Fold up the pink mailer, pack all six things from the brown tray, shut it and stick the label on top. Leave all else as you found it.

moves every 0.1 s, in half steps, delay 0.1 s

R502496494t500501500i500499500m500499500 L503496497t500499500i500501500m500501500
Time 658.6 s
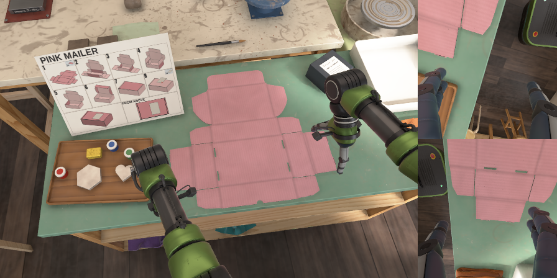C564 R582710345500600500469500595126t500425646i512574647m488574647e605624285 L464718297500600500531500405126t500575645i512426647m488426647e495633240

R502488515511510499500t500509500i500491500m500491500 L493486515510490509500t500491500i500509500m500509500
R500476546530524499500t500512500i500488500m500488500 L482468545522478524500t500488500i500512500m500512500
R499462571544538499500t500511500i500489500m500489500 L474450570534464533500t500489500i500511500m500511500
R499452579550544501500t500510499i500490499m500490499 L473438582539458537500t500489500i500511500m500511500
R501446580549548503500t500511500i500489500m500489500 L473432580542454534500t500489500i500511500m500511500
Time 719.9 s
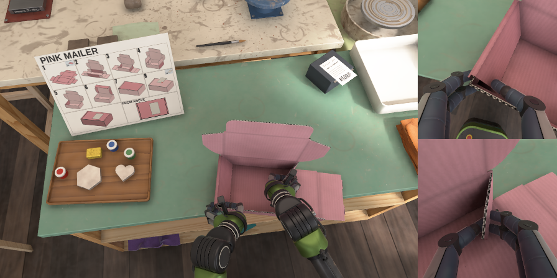C564 R553737329534573560587500450000t500494644i512511646m488507644e593716217 L501732307484579560596498528022t500512643i512471648m488476646e492717188

L494516576512520516500
L498518562511516512500t500493497i500517495m500518496
L502520545510516503500i500518495m500519496
L502520527509518495500t500495498m500520496
L500518516508524487500t500495497i500519494
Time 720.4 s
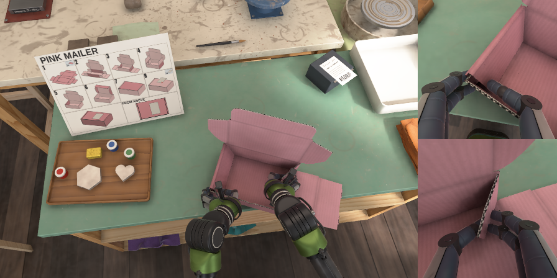C564 R552737329535572560586500449000t500493645i512512646m488505644e593716217 L498732317485576564598501521018t500508641i512470648m488474646e492717196

L498518512509526481500t500494497i500520494m500522495
L498516512509528479500
L501516510509528479500t500492497i500521494m500523495
L503516510508526483500
Lt500490496i500522493m500524495
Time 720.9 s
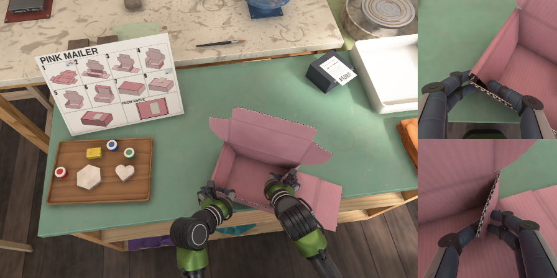C564 R552737329535573559586501449000t500493645i512512646m488505644e593716217 L497732317501575566599489511019t500509640i512471647m488473645e491717198

L507516507
Lt500488495i500523493m500526495
hold
Lt500487493i500524492m500527494
L507516507505516493500t500486493
L503514506499512492500t500488495i500523493m500526495
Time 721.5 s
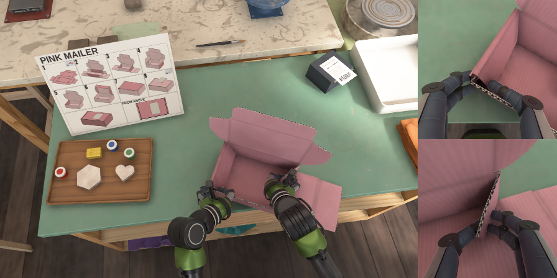C564 R552737329535573559586501449000t500493645i512512646m488505644e593716217 L497732317502575566599488511019t500509640i512471647m488474644e491717198

L501512506493508491500t500492497i500520494m500523496
L499510504487504492500t500495499i500517495m500521497
L497508504485500492500t500497499i500515496m500518497
L497506504483498494500t500497500i500512497
L496504503481494493500i500510497m500514497
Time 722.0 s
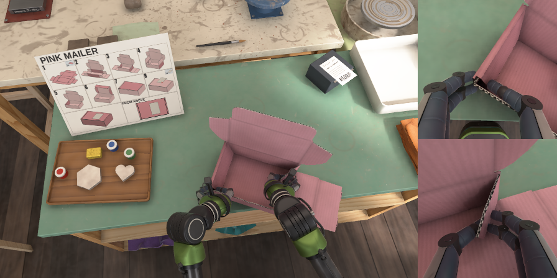C564 R552737329535573559586500449000t500493645i512512646m488505644e593716217 L496732317501580559598488514014t500508641i512476646m488478646e490717202

L496502503478492495500t500497499i500507498m500512498
L497502504476494499500i500505499m500510498
L499502506472496500500t500495498i500506499m500510498
L501500508467498504500
L501500508465500505500t500496499i500505499m500508498
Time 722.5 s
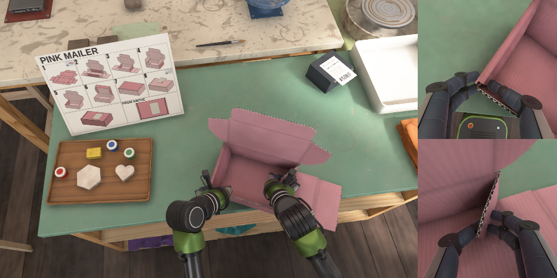C564 R552737329535573559586500449000t500493645i512512646m488505644e593716217 L495732317499589545597490521011t500508641i512479646m488482646e489715210

L501500508466502510500t500499500i500504499
L501500508470508514500t500501501i500503500m500506498
L501498506476510517500t500503502i500502500m500503499
L499498504484508512500t500504502i500501500m500501500
hold
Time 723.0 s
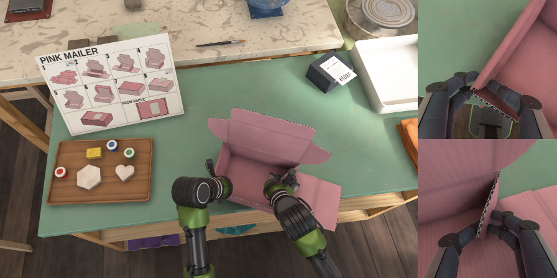C564 R552737329535573559586501449000t500493645i512512646m488505644e593716217 L495732318492597523598504519011t500509642i512477646m488484646e489711223

L499500504t500503501
Lt500502501m500500501
Lt500502501i500502500
Lt500502501
Li500502500m500500499
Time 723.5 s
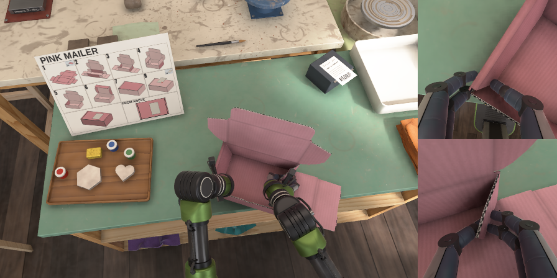C564 R552737329534573559586501449000t500493645i512512646m488505644e593716217 L495731318490598520598507518016t500513644i512477647m488483647e489710225

hold
Lt500501501
L496502501500508502500t500501501i500502499
L494502501499520504500
L490500501499530506500
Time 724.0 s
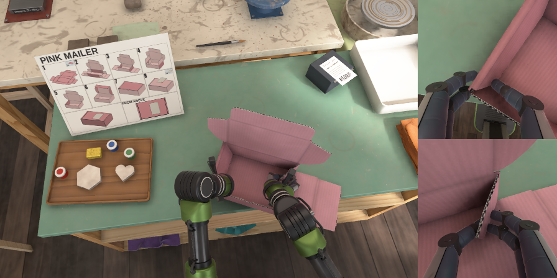C564 R552737329534573559586501449000t500493645i512512646m488505644e593716217 L495731317490598520598507516018t500515645i512476647m488483646e489710225

L490500501499534506500
L490500501499536504500m500501500
L492500501499536504500t500499500
L494500501499530504500
L496500501500518502500
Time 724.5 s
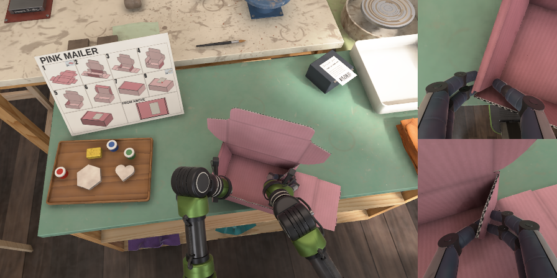C564 R551737329534573559586501449000t500493645i512512646m488505644e593716217 L493731317491597522599511489019t500517646i512478646m488483646e488709229

hold
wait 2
L496502501500502500500t500499499
Lt500501499i500501500m500499500
Lt500502499i500502500m500497500
L496502501502504500500t500503499
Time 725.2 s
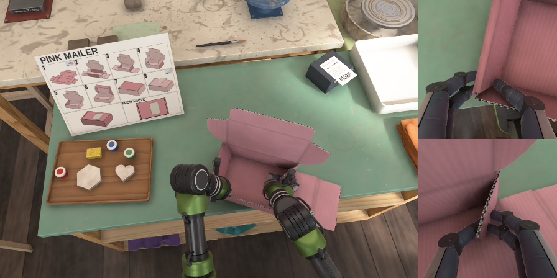C564 R551737329534573559586501449000t500493645i512512646m488505644e593716217 L493731317492597522598512484020t500518646i512478646m488484646e488709229

L496500501506512501500t500502500m500496500
L497500504510520501500
L499500508512522500500m500498500
L500502514514518498500t500497499i500502500m500502500
L504506527515512494500t500494498i500503499m500504499
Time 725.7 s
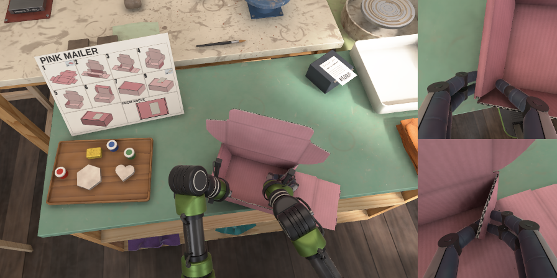C564 R551737329534573559586501450000t500493645i512512646m488505644e593716217 L493731318494596528596513475025t500522646i512480646m488480646e488709229

L509508536513508492500
L508506531509504493500i500502499m500503499
Lm500502500
Lt500496500i500502500m500503500
Lt500496499i500503499m500504499
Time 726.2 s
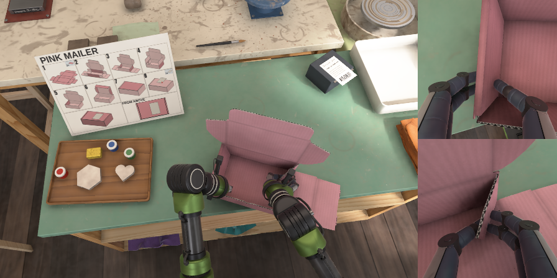C564 R551737329534573559586501450000t500493645i512512646m488505644e593716217 L494732324500593535595512471019t500519644i512482645m488482646e487709229

Li500504499
Lt500497499m500503499
Lt500499500i500502500m500502500
Li500501500m500501500
L503502510504500497500t500501500
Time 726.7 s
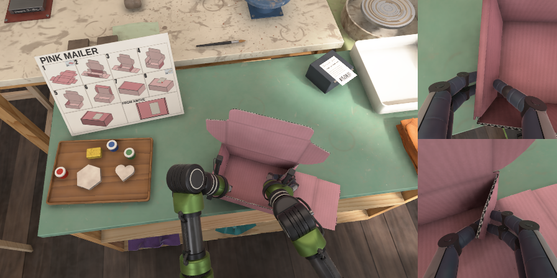C564 R551737329534573559586501450000t500493645i512512646m488505644e593716217 L494732324500593536595512471018t500518644i512482646m488483646e487709229

L506504527513498492500t500501500i500500501m500501500
L511506540522498487500m500500501
L512508546526498485500
L512508548528498486500
L511508550528498486500i500501499m500501499
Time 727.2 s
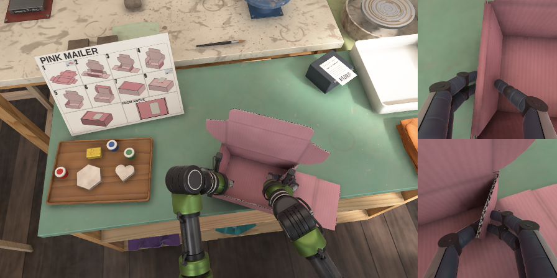C564 R551737329534573559586501450000t500493645i512512646m488505644e593716217 L497732331506588547596508473021t500520645i512481647m488482647e487709228

L511508550530498488500
L514510548530498488500i500500499
L512510544524498489500t500496499i500502499m500503499
L510510534513500490500t500491498i500506499m500507498
L503508525505506491500t500485495i500511497m500511496
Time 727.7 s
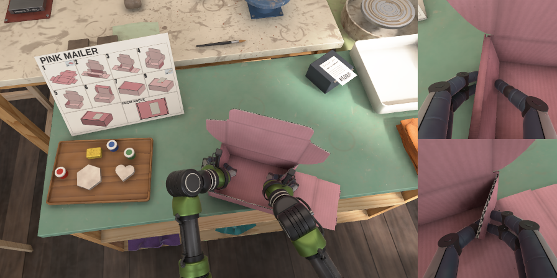C564 R551737329534573559586501450000t500493645i512512646m488505644e593716217 L499734341513576563597505475021t500520645i512481646m488482646e487710227

L496506514500512488500t500481492i500515495m500516494
L493504509496516483500m500516494
L491502509493520479500t500481492i500515495m500517494
L491500507493520479500t500480491i500514495
L493498505494518481500
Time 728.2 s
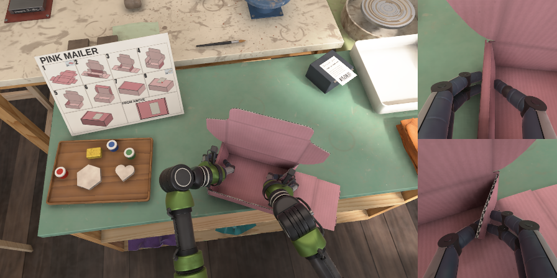C564 R551737329534573559586501450000t500493645i512512646m488505644e593716217 L499734343526574562594494467014t500517644i512485645m488485645e484707231

L497498504496512487500t500478490m500514495
Lt500478489i500512495m500514494
Lt500479489i500513495m500515494
L502496500500502498500t500482491i500514495m500517493
hold
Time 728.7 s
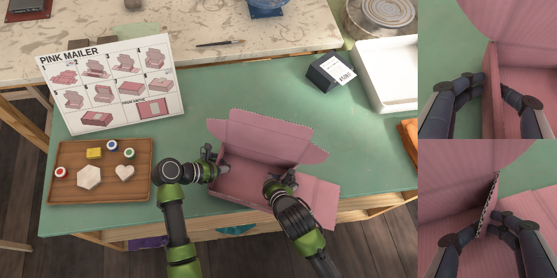C564 R551737329534573559586501449000t500493645i512512646m488505644e593716217 L498734344537573557591485460004t500511642i512489644m488489644e481705236

Lt500481490i500515494m500518493
L504498501504498501500t500480489m500518492
L504500501511492506500t500481490i500514494m500516493
L504502499517486510500t500483491i500512495m500515494
L504504499521482511500t500485493i500511496m500514495
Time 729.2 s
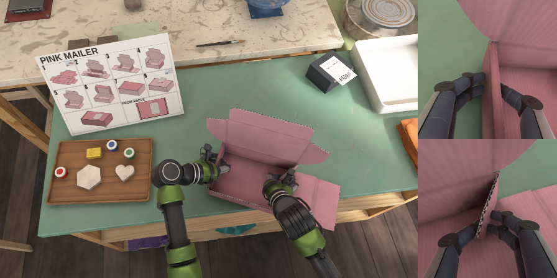C564 R551737329534573559586501449000t500493645i512512646m488505644e593716217 L498734344536572560591487461004t500511642i512490644m488490644e482706234

L504508499523484509500i500510496m500513495
L504516499523486507500t500486494m500512495
L504522499522490505500t500488495i500509497m500511496
L502530498518494500500t500489495
L502532500512498498500i500508497m500510497
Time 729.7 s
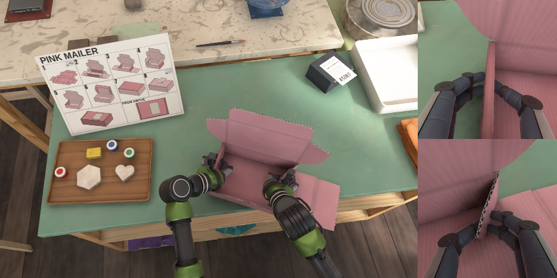C564 R551737329534573559586501449000t500493645i512512646m488504644e593716217 L499735344523562575596499471004t500511642i512489645m488490644e485711224

L502532500508498497500i500508496m500509497
Lt500490496m500508498
Li500507497
hold
Lt500491496m500508497
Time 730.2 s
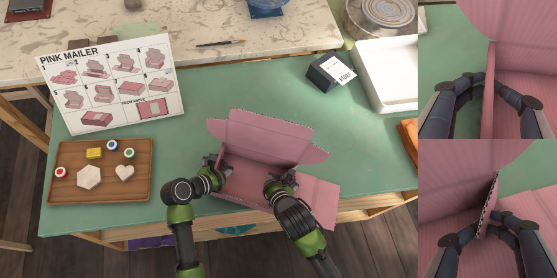C564 R551737329534573560586501450000t500493645i512511646m488504644e593716217 L499735344522562576596500472004t500511642i512489645m488489644e485711223

L502524500t500483491i500513494m500514494
L502514500t500477487i500518491m500519491
L501510496510496497500
L498510486510490497500t500476487i500519491m500520491
L496508471508484497500
L495508461508480497500
L496510453508476497500
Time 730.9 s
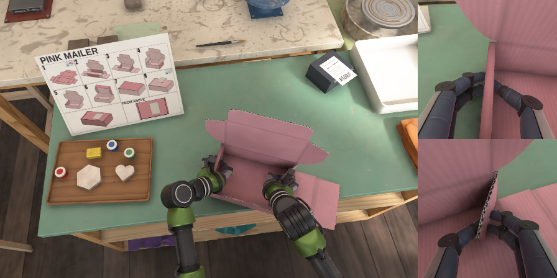C564 R551737329534573559587501450000t500493645i512511646m488504644e593716217 L498735342519562576597500476003t500510642i512490645m488489645e486712220

L499510449510472499500
L501510446508470499500
L503510446508470499500
L507510446510470499500
L507510448510472501500
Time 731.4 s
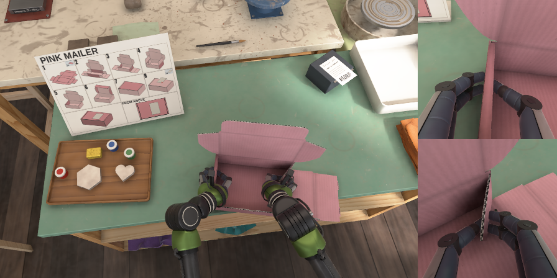C564 R550737328533573559587501451000t500493645i512509645m488505644e593716217 L496735331505561579600500494003t500510642i512490645m488489645e489716205

L508510453508474501500
L510510459508476501500
L510514471508482501500
L508520483
L507524493
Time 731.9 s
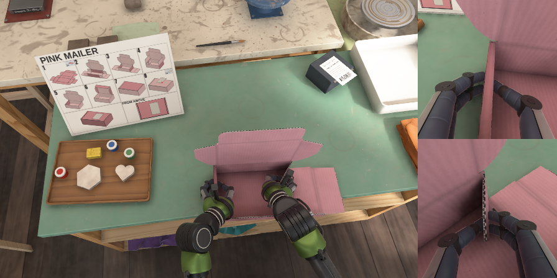C564 R550737328532573560587501452000t500493645i512507645m488506644e593716217 L496735322492561579599500510003t500510642i512490645m488489645e492717193

L507526495
hold
hold
R506512503t500522487i500483492m500483493 L504524499
R506498503496500501500t500508496i500494498m500494498 L502524500
R502490502497496504500t500499500i500501500m500501500 L502524500510496503500
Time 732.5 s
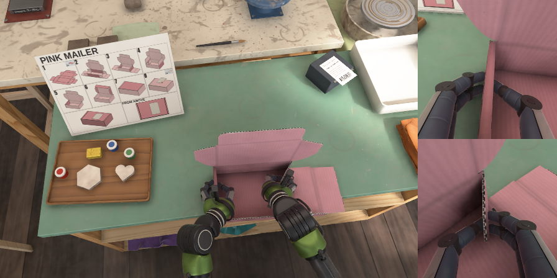C564 R550737328532574559588501452000t500493645i512507645m488506644e593716217 L496735322492562578599499511003t500510642i512490645m488489645e492717193

R498484500499490504500t500498500i500502500m500502500 L502524500
R492482499501486504500t500497500i500504500m500502500
R488482496501484504500t500497499i500504499m500503499
R486484496499484504500t500487500i500512500m500513501
R486486498499482504500m500516501
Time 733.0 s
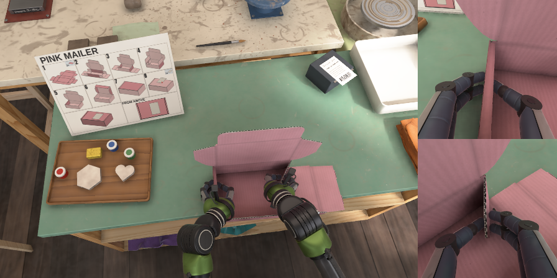C564 R549734328526575561591502458004t500489645i512511646m488510645e594717216 L496735322491561578599500512003t500510642i512490645m488489645e492717192

R486492498499474504500i500509501m500512502
R484498500500466502500i500505501m500505501
R484500500500460500500m500499500
R481502504500458500500i500501500m500498500
R481502506500456500500
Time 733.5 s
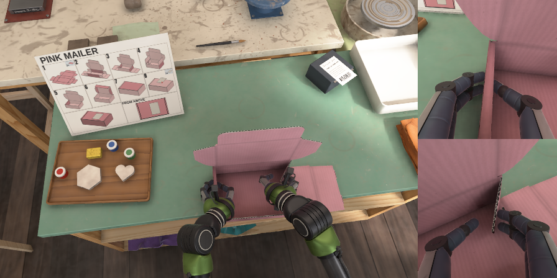C564 R545732327509575565598504482029t500477645i512525647m488523646e596717215 L496735322491561578599500512003t500510642i512490645m488489645e492717192

R483502508500456502500
R485502510500458502500i500498499
R487494510500460500500i500497499
R496456501498472500500i500496499
R512416485496486503500t500503500i500495500m500496500
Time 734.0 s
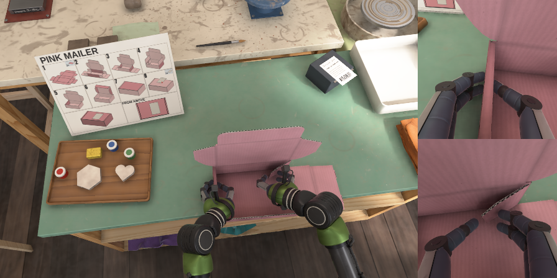C564 R541732329490575565599504511029t500477645i512525647m488522646e596716218 L496735322490561578599500512003t500510642i512490645m488489645e492717192

R541406465488496513500t500504500i500490500
R571422449479500521500i500496500m500496500
R597448438470502528500t500504500i500495500m500496500
R610466432465502534500t500504500i500496500m500496500
R612478428463504535500t500502500i500498500m500499500
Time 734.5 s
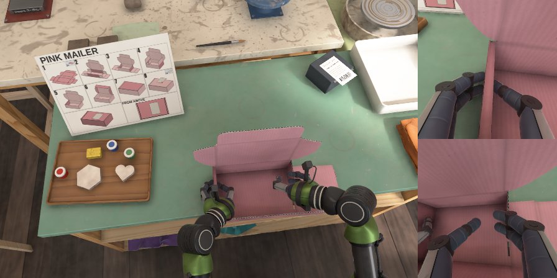C564 R551716320477579556597517516019t500481645i512517646m488518646e598716219 L496735322490561578599500512003t500510642i512490645m488489645e492717192

R607488424465506534500t500511496i500490497m500491497
R589508411470512528500t500503499i500497499m500497499
R566530398477520523500t500512495i500490496m500490496
R545552391484526516500t500499501i500500501m500500501
R528570397488526513500t500506498i500495499m500495499
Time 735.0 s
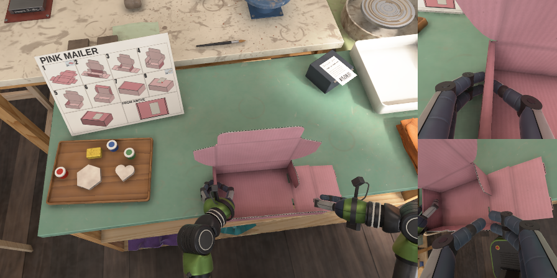C564 R572714302460582540590543504004t500490643i512510645m488511645e601717206 L496735322490561578599500512003t500510642i512490645m488489645e492717192

R507592434491520507500t500492504i500506503m500505503
R490604481
R490580529496504501500t500493503i500506502m500505502
R498540562496500499500
R503502581494498499500
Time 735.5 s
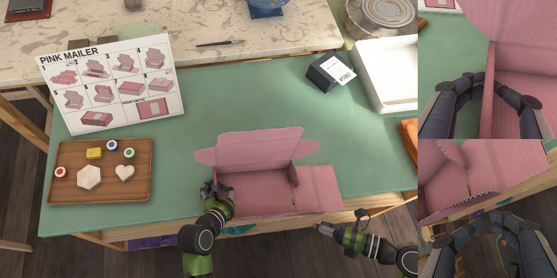C564 R574733290460582540587548490010t500486645i512513647m488513646e598715184 L496735322490561578599500512003t500510642i512490645m488489645e492717192

R501484583492496497500
R487476579493496491500
R472472575498496486500
R451478564502494482500
R437484552507494481500
